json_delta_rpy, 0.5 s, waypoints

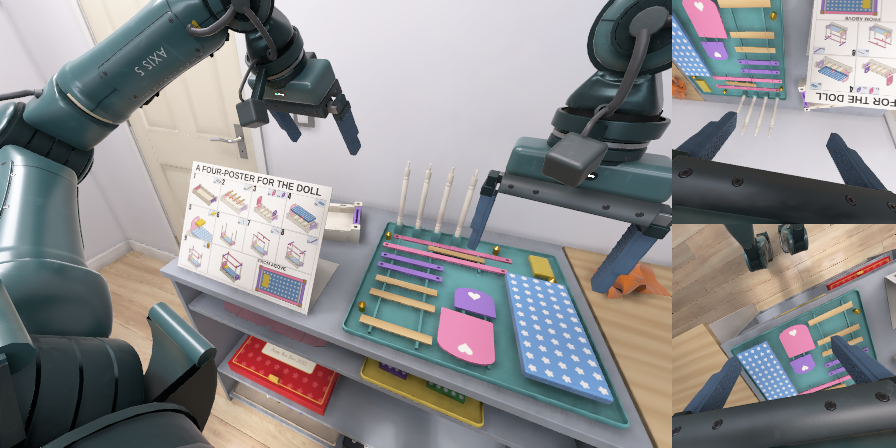R 417 2 327, 0 0 -100, 0 100 0, 110. L 440 317 402, 57 0 -82, 0 100 0, 110. Base. Head 35 33. Camera 102 51 521, 68 48 -55, 58 -82 0

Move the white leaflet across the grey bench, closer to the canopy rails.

{"right": {"position": {"x": -0.4, "y": -0.1, "z": -0.1}}, "left": {"position": {"x": -0.1, "y": -0.4, "z": 0.4}}, "base": {"forward": 34.3, "left": 88.0, "turn_left": 4.9}}
